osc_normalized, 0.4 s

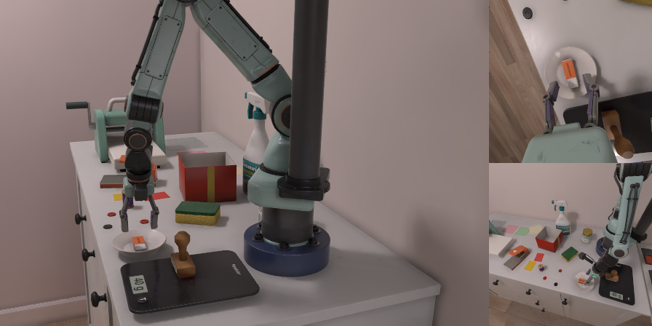R 283 63 67, 15 -25 -96, -86 -52 0, 44. Camera -141 933 469, 23 -93 -28, -97 -24 1

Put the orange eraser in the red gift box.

[0.004, 0.000, -0.033, -0.014, -0.005, 0.023, 0.05]
